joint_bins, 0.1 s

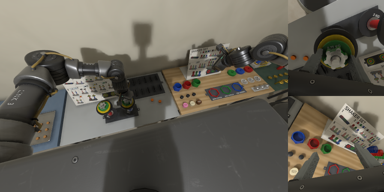R joints 80 89 -90 117 -50 -34 -114, 485 -583 405, 62 -24 -75, 44 -68 59, 84. L joints 81 4 -109 97 -72 -11 148, 433 35 237, 0 0 -100, 57 82 0, 61. Torso joints 930. Base. Head -14 62. Camera 113 -16 861, 46 -11 -88, -24 -97 0

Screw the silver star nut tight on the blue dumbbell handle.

128 128 128 128 128 128 128 195 128 128 128 128 128 128 129 48 128 128 128 128 128 128
